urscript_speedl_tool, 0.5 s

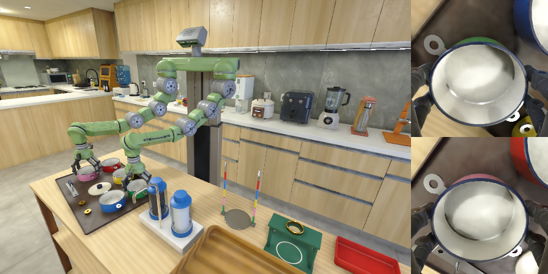R -683 601 963, 0 100 0, 100 0 3, 99, tips 18 -57 147, 18 58 146, -18 58 146, -18 -58 146. L -343 602 821, 0 100 0, -100 0 -3, 101, tips 18 57 147, 18 -60 147, -18 -60 147, -18 59 147. Base. Camera 642, 0 37 93, 100 -1 0

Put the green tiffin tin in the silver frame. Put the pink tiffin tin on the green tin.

speedl(in_tool([0.000, 0.001, -0.018, 0.00, 0.00, 0.00]), a=5) # right
rq_move(88) # right
set_thumb([0.000, 0.011, 0.003]) # right
set_index([0.000, -0.045, 0.002]) # right
set_middle([0.000, -0.045, 0.002]) # right
set_ring([0.000, 0.045, 0.000]) # right
speedl(in_tool([-0.001, 0.000, -0.018, 0.00, 0.00, 0.00]), a=5) # left
rq_move(88) # left
set_thumb([0.000, -0.023, 0.001]) # left
set_index([0.000, 0.034, 0.001]) # left
set_middle([0.000, 0.035, 0.001]) # left
set_ring([0.000, -0.035, 0.001]) # left
set_base([0.000, 0.000, 0.000])
